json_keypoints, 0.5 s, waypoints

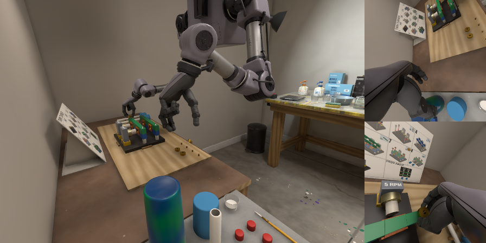R 399 -407 141, 0 1 -100, 70 -71 0, 20, tips 16 28 124, 22 65 125, 5 63 125, -12 43 56, -28 40 51. L 450 342 298, 4 38 -93, -52 80 30, 65, tips 15 -7 125, 24 -86 125, 5 -87 125, -11 -40 66, -27 -37 60. Base. Camera 697 741 466, -50 -81 -32, -84 54 -5
{"right": {"points": [398.9, -407.5, 261.2, 385.2, -392.2, 141.2, 413.6, -420.9, 141.1], "thumb": [15.6, 28.4, 123.8], "index": [22.1, 65.0, 124.9], "middle": [5.0, 62.5, 124.6], "ring": [-11.8, 42.8, 55.6], "little": [-27.7, 40.1, 51.0]}, "left": {"points": [444.4, 297.3, 408.9, 427.5, 376.4, 310.6, 471.6, 308.6, 285.1], "thumb": [15.2, -7.1, 124.6], "index": [24.1, -86.5, 125.3], "middle": [5.0, -87.3, 125.1], "ring": [-11.3, -40.3, 66.0], "little": [-27.0, -37.5, 59.5]}, "base": [0.0, 0.0, 0.000]}

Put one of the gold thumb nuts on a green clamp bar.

{"right": {"points": [399.7, -405.1, 260.1, 403.5, -393.0, 140.1, 396.0, -417.2, 140.1], "thumb": [17.9, 50.3, 116.8], "index": [21.0, 52.1, 120.9], "middle": [5.0, 54.3, 121.5], "ring": [-11.6, 42.3, 55.9], "little": [-27.4, 39.7, 51.2]}, "left": {"points": [444.8, 297.7, 408.8, 427.9, 376.7, 310.5, 471.9, 308.9, 285.0], "thumb": [15.3, -7.1, 124.5], "index": [24.5, -86.3, 125.6], "middle": [5.0, -87.8, 125.2], "ring": [-11.3, -40.3, 65.3], "little": [-27.1, -37.2, 59.8]}, "base": [0.0, 0.2, 0.000]}
